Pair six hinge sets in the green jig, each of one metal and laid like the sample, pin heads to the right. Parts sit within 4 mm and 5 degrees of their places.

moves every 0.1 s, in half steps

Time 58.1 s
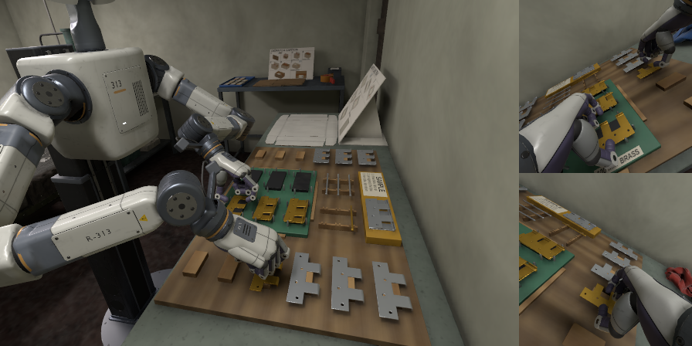C527 R493604356504597524598501483013t518527607i518567608m506544574r490540566l478539559e388568325 L478603410503596474405511529031t516485609i516421609m506457574r491461564l478460558e476579508

L587478477r500499501e524464495
L606492471500500498500r500499501l501500501e519470494
L610500468500500498500e514476489
L610500468r500500501e511476484
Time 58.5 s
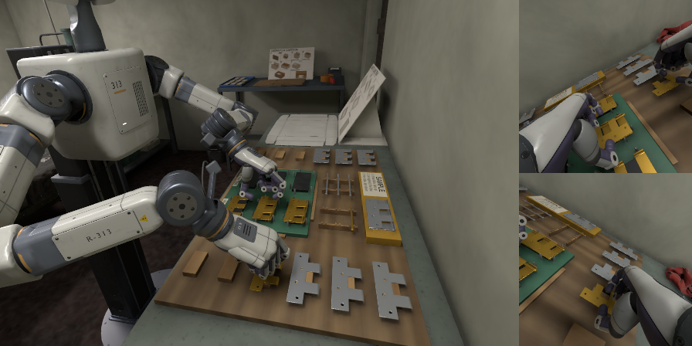C527 R493604356504597524598501483013t518527607i518567608m506544574r490540566l478539559e388568325 L498599404504596474405512529031t516485609i516421609m506457574r490460566l479461559e480573506

L610500470499500496500e510476480
L610500470e511474471
L610500468497500496500e510474466
L610500468
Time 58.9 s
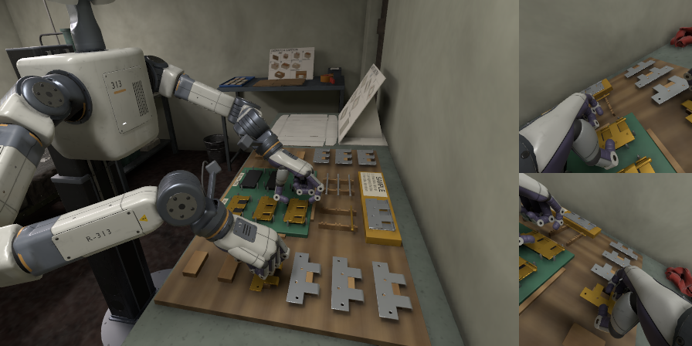C527 R493604356504597524598501483013t518527607i518567608m506544574r490540566l478539559e388568325 L517599399505596474405513529031t516485609i516421609m506457574r490460566l479461560e482567501

L610500468
L604502470499500496500
L601506472
L581514478499500496500
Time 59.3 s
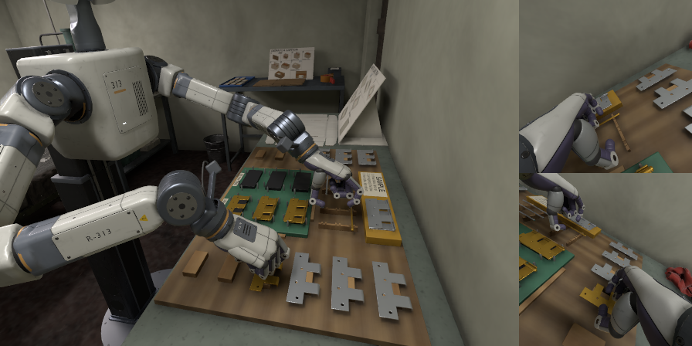C527 R493604356504597524598501483013t518527607i518567608m506544574r490540566l478539559e388568325 L540599392506596473405514529031t516485609i516421609m506457574r490460566l479461560e482562489

L548526487e495484464
L521526494e499490484
hold
R500500500 L500506500
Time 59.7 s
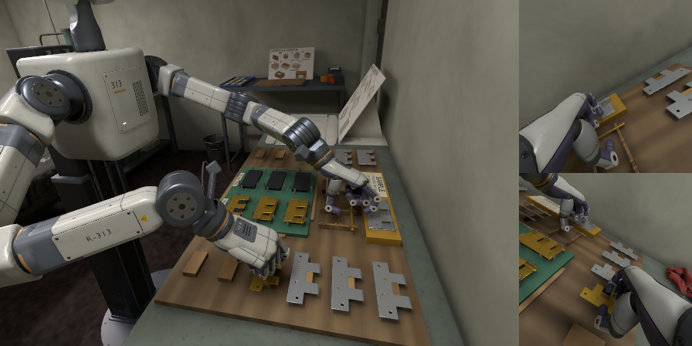C527 R493604356504597524598501483013t518527607i518567608m506544574r490540566l478539559e388568325 L547603390507596473406515529031t516485609i516421609m506457574r490460566l479461560e481559485

hold
L500502500
Lt501496498i501505498
L500502498t501489497i501511498
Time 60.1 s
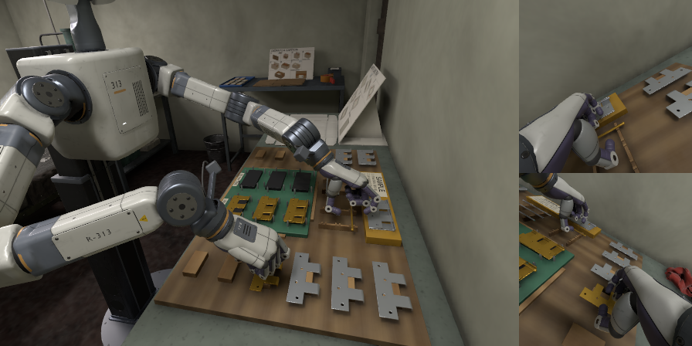C527 R493604356504597524598501483013t518527607i518567608m506544574r490540566l478539559e388568325 L547603390507596472406516529030t516484608i516422609m506457574r490460566l479461560e481559485

L500506498500498500500t501489498e502494498
L500508498t501489499i501512500e504490497
L500508500i502511500e504488501
L500508500i501505500e502492502
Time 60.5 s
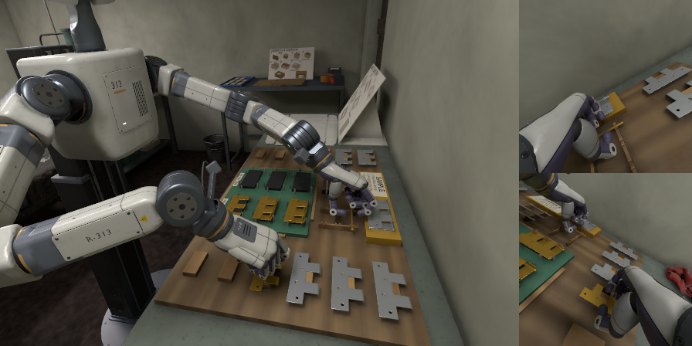C527 R493604356504597524598501483013t518527607i518567608m506544574r490540566l478539559e388568325 L547605390508596473405516528010t517471606i518436608m506457574r490460566l479461560e482558484

L500512500t500495500i500505500e500494502
L500516500t500496500i500501500e500496500
L500516500t500503499i501504499r500500499l500500499e502494500
L500514500t500501500i500501500r499500500l500501500e502494500
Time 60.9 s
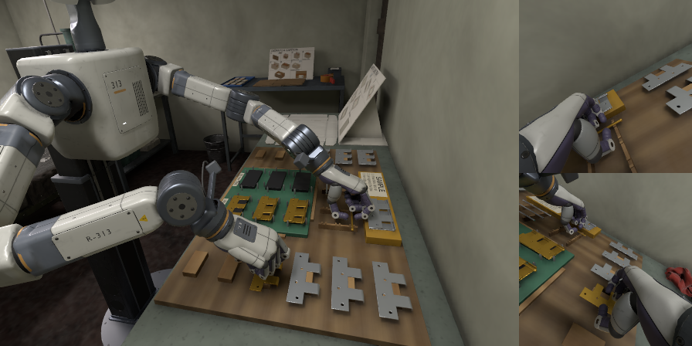C527 R493604356504597524598501483013t518527607i518567608m506544574r490540566l478539559e388568325 L547607390508596472405516528004t517467606i518440608m506457574r490460566l479461559e482557484

L500512500i500501500e502494498
L500508500t500497499i500502499m500500499r500500499l500500499
Lt500496500i500501500m500500501r501500500l500499500
Lt500499499i500502499m500500501
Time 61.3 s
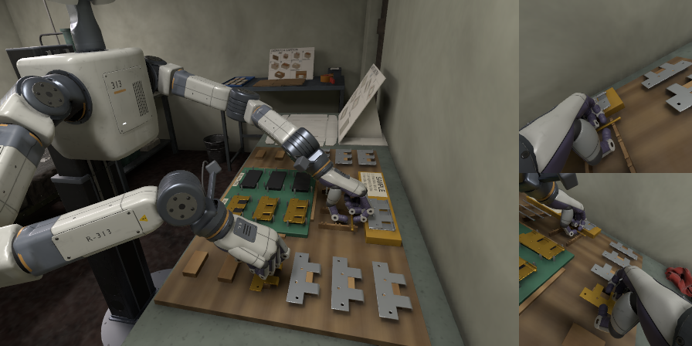C527 R493604356504597524598501483013t518527607i518567608m506544574r490540566l478539559e388568325 L547609390508596472405516528002t517467606i519442607m506457573r490460565l479461559e482556484

Lt500497499i500503499m500500499r500499499l500500499
Lt500501500i500501500m500499500r499500500l500501500
Lt500497501i500503501
Lt500497501i500504501m500500501r500500501
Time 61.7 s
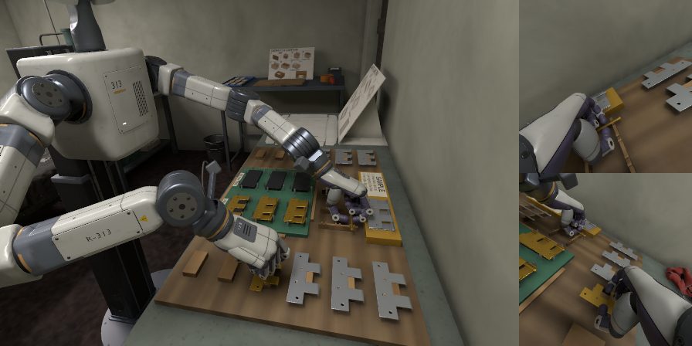C527 R493604356504597524598501483013t518527607i518567608m506544574r490540566l478539559e388568325 L547609390508596473405516528000t517465605i519444607m507456573r490460565l478461559e482556484

hold
Lt500497500i500500499
Lt500496500
Lt500496500
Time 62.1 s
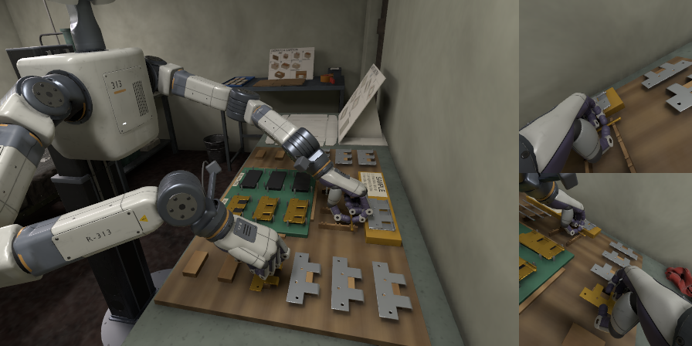C527 R493604356504597524598501483013t518527607i518567608m506544574r490540566l478539559e388568325 L547609390508596473405516528000t517461606i519445608m507457574r490460566l478461559e482556484

L500494500t500496500
L500482500t500500499i500502499
L496462501t501498498i501505498m500500498r500500498l501499498
L488442502t501498497m500500497r500500497
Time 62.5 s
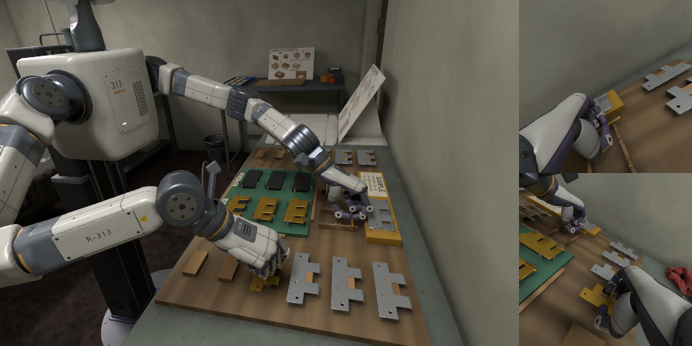C527 R493604356504597524598501483013t518527607i518567608m506544574r490540566l478539559e388568325 L547607390508596473405516528000t517460606i519445608m507457574r490460566l478461559e483555485

L465438509500500502500t501496498i501505498m500500497l501499497
L432452515501500504500m500500497r500500497e518482551
L405474523m500500497r500500497l500500498
L393488525501502504500m500500497r500500497l500500498
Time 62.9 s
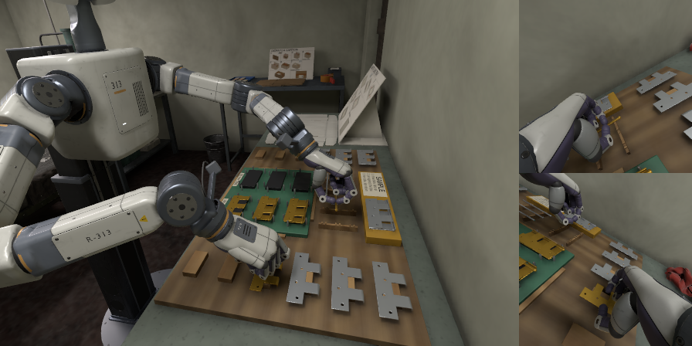C527 R493604356504597524598501483013t518527607i518567608m506544574r490540566l478539559e388568325 L535596393507596473405514528000t518461607i519446608m507456570r490460562l479460556e486552494

L391498525501502504500
L390502523503502506500t500495497m500500497r500500497l500499498e501512536
L388504524503500506500e501506526
L388502524
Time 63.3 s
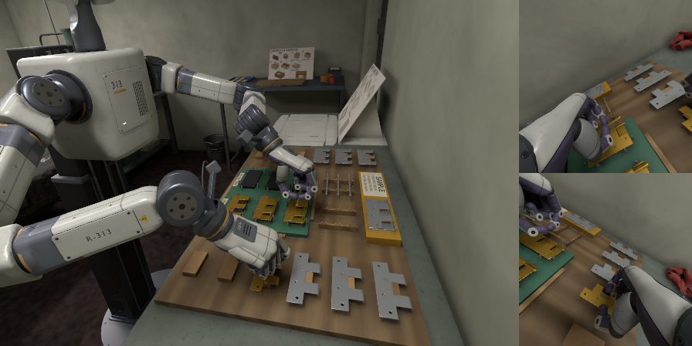C527 R493604356504597524598501483013t518527607i518567608m506544574r490540566l478539559e388568325 L514596398504596474405512529000t518460606i519446608m507456566r490460559l479460553e487555502

L388502524501500506500m500500497r500499498l500499498
L388502524
L392504523501502506500e494516503
L398508522503502504500m500499499r499499499e495512497
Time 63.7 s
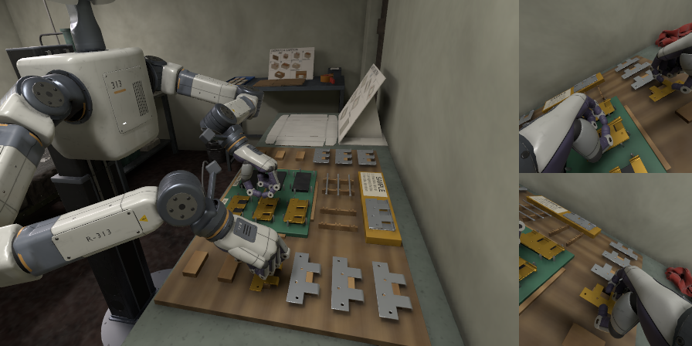C527 R493604356504597524598501483013t518527607i518567608m506544574r490540566l478539559e388568325 L492596403502596474405510529000t518460606i519446608m507456563r490459557l478459552e486558504

L418516518e495514495
L451528510503500504500
L480526504r500498499
L494516501
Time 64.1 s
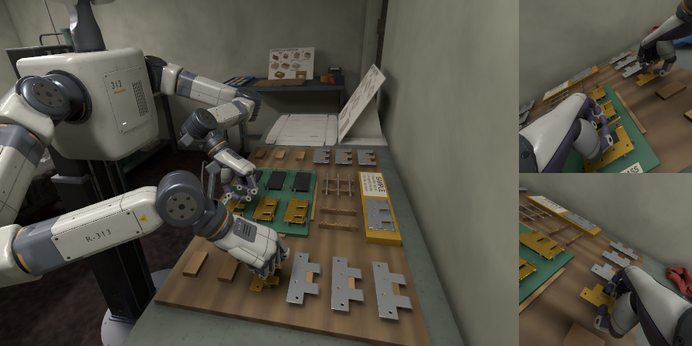C527 R493604356504597524598501483013t518527607i518567608m506544574r490540566l478539559e388568325 L481600405500597475405508529000t518460606i519446608m507455563r490458556l478459551e485561504

hold
hold
hold
R500510500 L494516501
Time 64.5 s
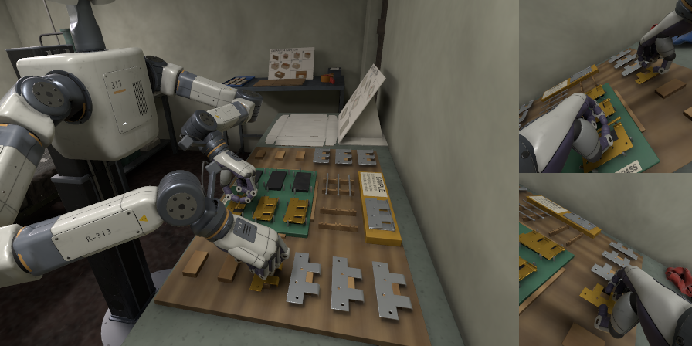C527 R493604356504597524598501483013t518527607i518567608m506544574r490540566l478539559e388568325 L480601405500597475405507529000t518460606i519446608m507455563r490457556l478459551e484562504

R500518500 L489530504
R500524500 L489534504
R500522500 L496524501
R500520502 L510514498
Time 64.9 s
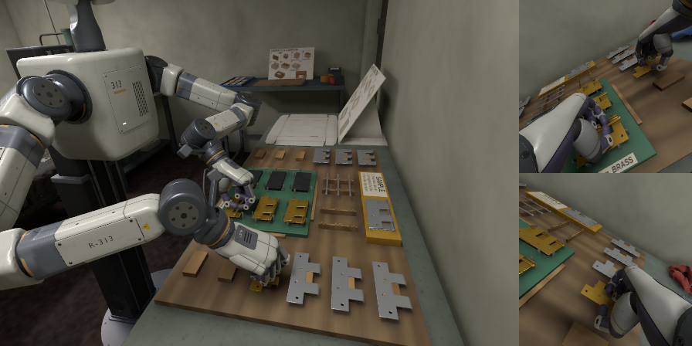C527 R493608356504597524598501483013t518527607i518567608m506544574r490540566l478539559e387569326 L479606406500597475405507529000t518460606i519446608m507455563r490457556l478459551e483565504

R500516500 L518506497
R500508500 L516500497
hold
Ri499500500
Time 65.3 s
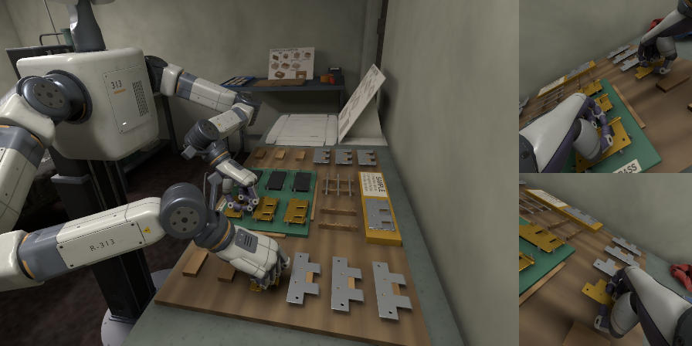C527 R493609356504597524598501483013t518527607i518567607m506544574r490540566l478539559e387570326 L481607405500597475405507529000t518460606i519446608m507455563r490457556l478459551e483565504

hold
hold
hold
hold
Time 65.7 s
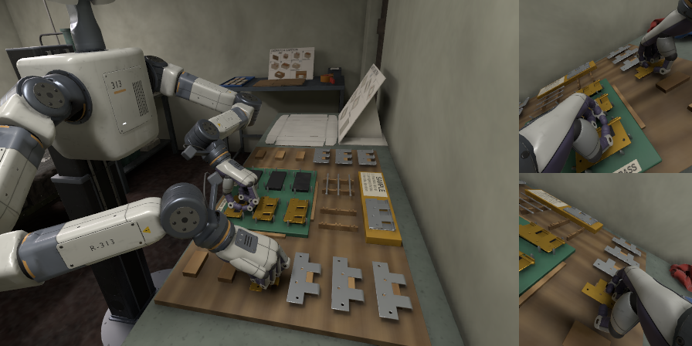C527 R493609356504597524598501483013t518527607i517566607m506544574r490540566l478539559e387570326 L481607405500597475405507529000t518460606i519446608m507455563r490457556l478459551e483565504

R500502500
hold
hold
hold
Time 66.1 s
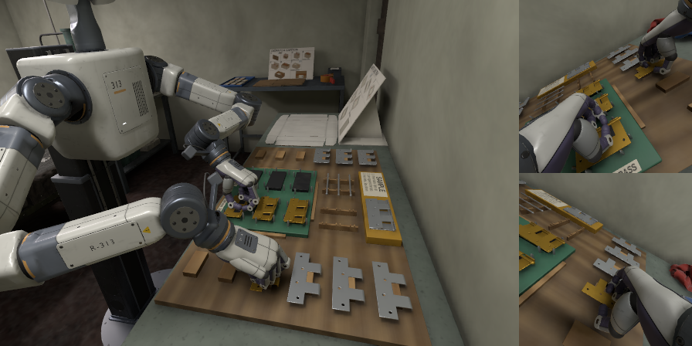C527 R493610356504597524598501483013t518527607i517566607m506544574r490540566l478539559e387570326 L481607405500597475405507529000t518460606i519446608m507455563r490457556l478459551e483565504

hold
Ri500500501
Rt500503500i500498501 Lt500496498
Rt500502499i500499500 Lt500498499i500502499
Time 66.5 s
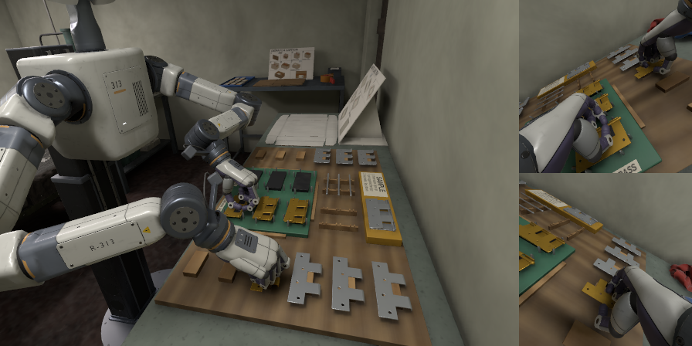C527 R493609356504597524598501483012t518528607i517566608m506544574r490540566l478539559e387570326 L481607405500597475405507529000t518460606i519446608m507455563r490457556l478459551e483565504

Rt500504499i501496499m500500498r500500499l501500499 Lt500501500i500499500
Rt500506497i501494497m500500497r500500497l501500497 Lt500503500i500497500
Rt500507497i501493497m500500497 Lt500505500i500495500
Rt500505498i500495498m500500497r500500497 Lt500505500i499494500m500501504r500501502l500501502
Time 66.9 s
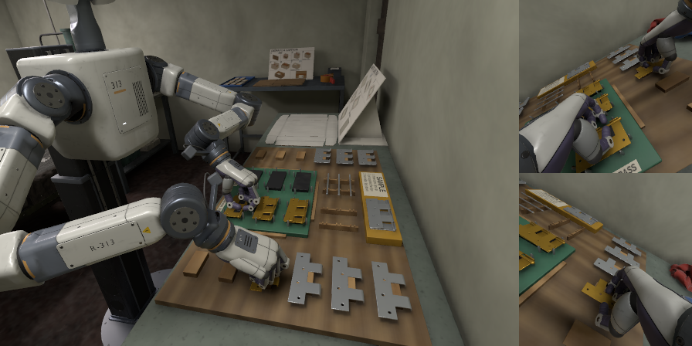C527 R493610356504597524598501483008t518531606i518564607m506544572r490540564l479539557e387570326 L481607405500597475405507529000t518463606i519443608m507455563r490457556l478459551e483565504

Rt501506498m500500497r500500497l501500498 Li499496500m500501507r500502506l500501503
Ri501494498m500500497l501500498 Lm500502507r500502504l501503504
Rm500500497r500500497l500500498 Lm499500506r500503504l501501505
Rt500507497i501493497m500500497r500500497l500500498 Lm499500505r500502504
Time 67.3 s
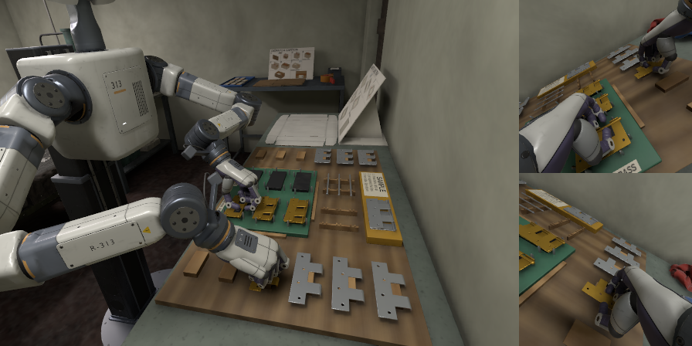C527 R493610356504597524598501483008t518531606i518564607m506544567r490540560l479539554e387570326 L481607405500597475405507529003t518466606i518439608m506457571r490460561l479461556e483565504

Rm500500497l500500498 Lm500500502
Rm500500497r500501498l500501498 Lm500499502l500500502
Lr500500502
R500496500m500501498r499501498l500501499 L500492500e504490499
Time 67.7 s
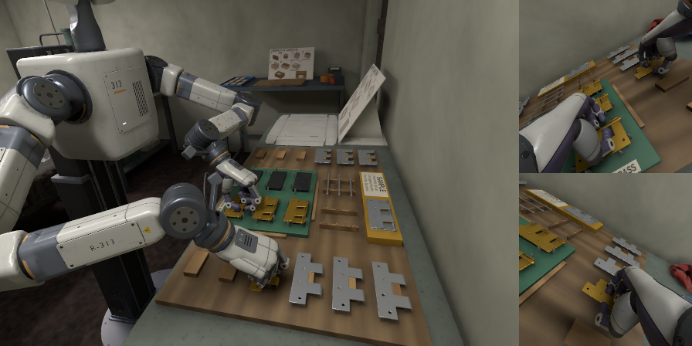C527 R493610356504597524598501483008t518531606i518564607m506544564r491541558l479540552e387570326 L481607405500597475405507529004t518467606i518439608m506457574r490461565l478461559e483565504

R500488500 L500480500r500499501e506486499
R500472500 L511466512r500499501e511478512
R498456502500500498500r500502499l500501499 L524458530e513474534
R495446517 L543464555e513470565
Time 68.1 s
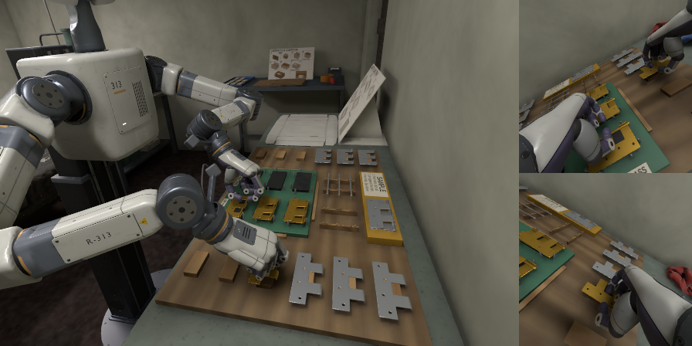C527 R492604356504597524598500482009t518531606i518564607m506545563r490542556l478541551e387569325 L484600409500597475405507529004t518467606i518439608m506456574r490460566l478461559e485561507

R489444537500500498500 L558480576
R482458554500500498500 L568494589
R476478566502500498500 L573498592
R475492570502500498500 L572500590e485478603
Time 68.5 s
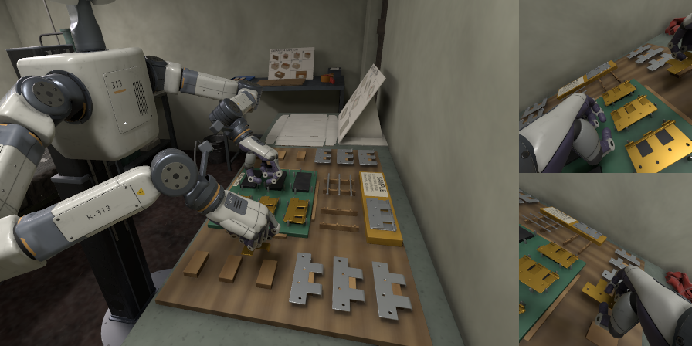C527 R489597367506597524598499482009t518531606i518564607m506545563r490543556l478542551e388568325 L498598426500597475405507529004t518467606i518439608m506456574r490460566l478461559e485557526

R473498572 L570500590e481474600
R473498572500500498500 L570500590e476474594
R474498574 L571500592e470478589
R476498574502500498500 L571500592e467480582
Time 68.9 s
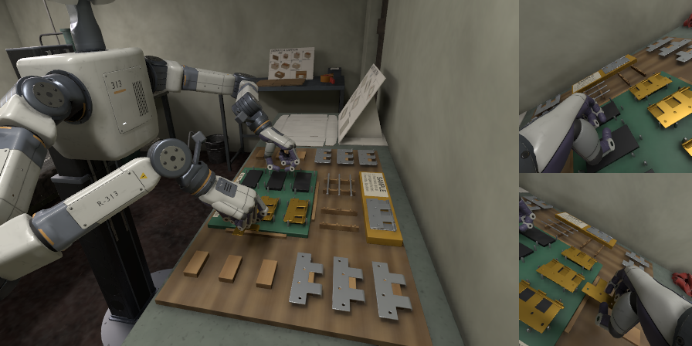C527 R484596382507597524598497482009t518531606i518564607m506545563r490543556l478542551e389572327 L512598444500597475405507529004t518467606i518439608m506456574r490460566l478461559e480552545

R476498574 L570500590e467478574
R474498574 L570500590e468474565
R473498572500500498500 L570500590
R473498572 L573500592
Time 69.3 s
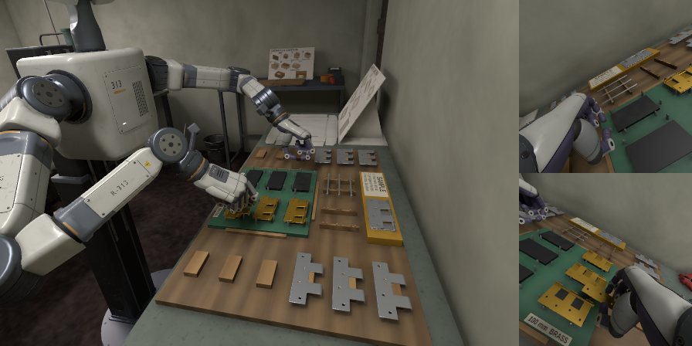C527 R479596396509596525598496482009t518531606i518564607m506545563r490543556l478542551e394578332 L526598461500597475405507529004t518467606i518439608m506456574r490460566l478461559e474548558

R473500572 L570500590
R477504570502500498500 L573500592
R478510565 L570500590
R484518546 L568502587e482486524
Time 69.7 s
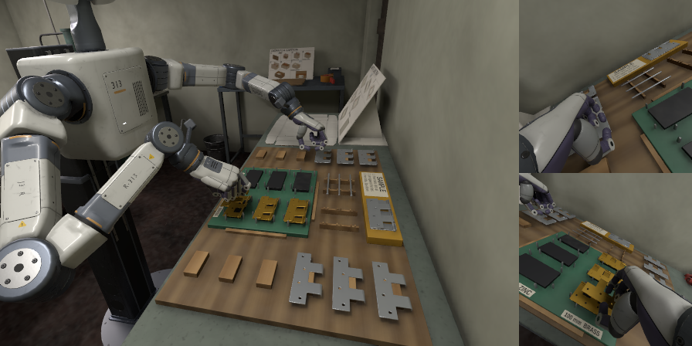C527 R474597410510596525598495482009t518531606i518564607m506545563r490543556l478542551e399585339 L540599479499597475405507529004t518466606i518439608m506456574r490460566l478461559e469545565

R490522524500498500500 L562506580e491486514
R497520507 L548516560
L527528533
L511524512
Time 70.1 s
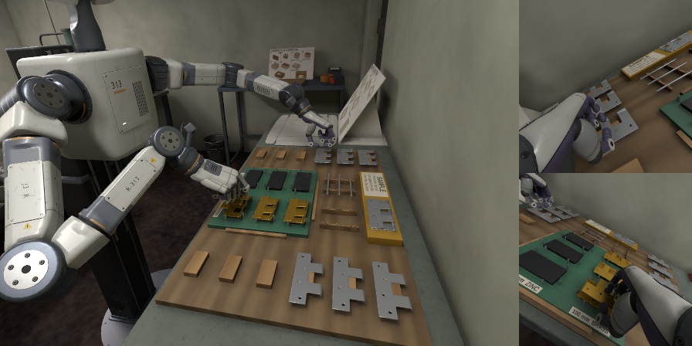C527 R474600411510596525598495483009t518531606i518564607m506545563r490543556l478542551e399588341 L548602490499597475405507529004t518466606i518439608m506456574r490460566l478461559e468544567

L503514504
hold
hold
R501506506496500499500 L506502499t500502500i500498500
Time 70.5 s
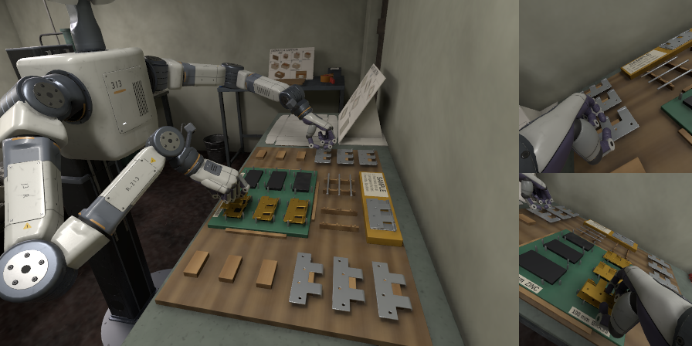C527 R474600411510596525598494483009t518531606i518564607m506545563r490543556l478542551e399588341 L549603490500597475405507529004t518467606i518439608m506456574r490460566l478461559e467545567

R504514511494500499500 L510506498t499514501i499486500
R504518511 L510512498t497521507i497479506
R503518504 L504514499t496518507
R498516500 L500516500t498511504
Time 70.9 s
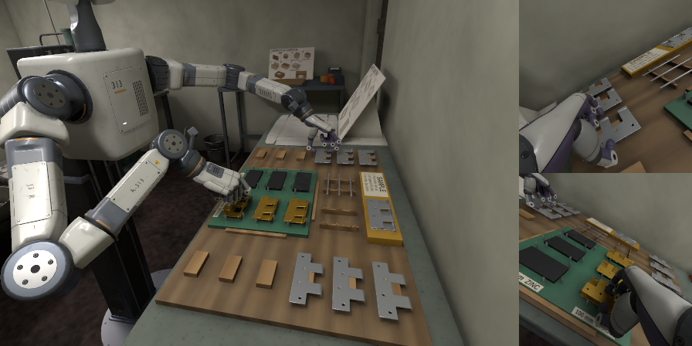C527 R474603413510597523598494483009t518531606i518564607m506545563r490543556l478542551e400589343 L550605490500597475405507529034t515486613i515419614m506456574r490460566l478461559e468545566

R498516500 L498518498
R500512500 L500518500
R500512500 L500514500
L500508500
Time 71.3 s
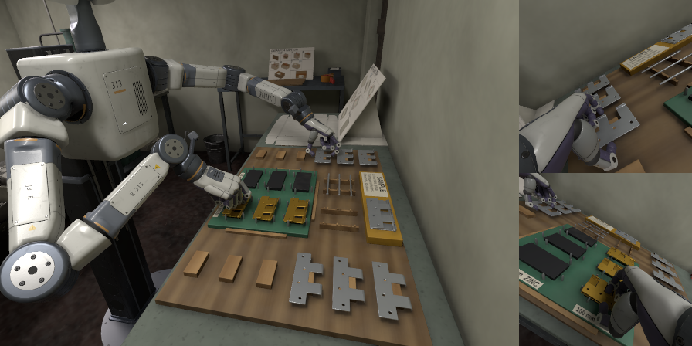C527 R474606413510597523598494483009t518531606i518564607m506545563r490543556l478542551e398590343 L550608490500597475405507529037t515489613i515418614m506456574r490460566l478461559e468547566

hold
L500500500
hold
hold
Rt500504499i501496499 Lt501495494i501505493
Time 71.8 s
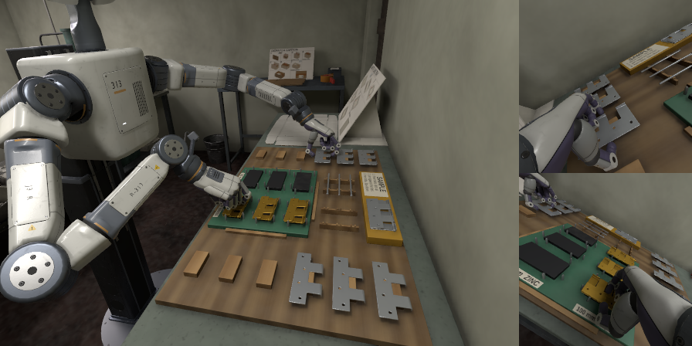C527 R474606413510597523598494483009t518531606i518564607m506545563r490543556l478542551e398590343 L550609490500597475405507529037t515489613i515418614m506456574r490460566l478461559e468547565

Rt499500500i500499500
Rt500498500i500502500 Lt501495495i501504495
Lt500499502i500501502
Rt500497500m500500501 Lt500495500i501505500m500500497r500500497l501500498
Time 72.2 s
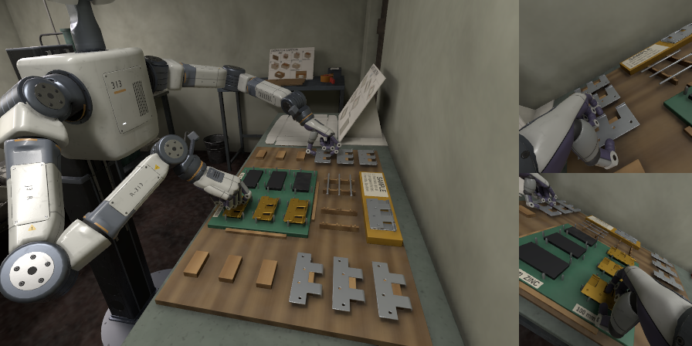C527 R474606413510597523598494483011t518529606i518566607m506545563r490543556l478542551e398590343 L550608490500597475405507529031t516485609i516422609m506456574r490460566l478461559e468547565

Rm500499505r500498503l500499501 Li501506498
R500494500m500500506r500498506l501498505 L500496500t501494498i501506498m500500497r500500497l501500497
R500484500m500500506r500499504l500498504 L500486500t500493498m500500497r500500497
R506470491m500500506r500500503 L500468498m500500497r500500497l500500498
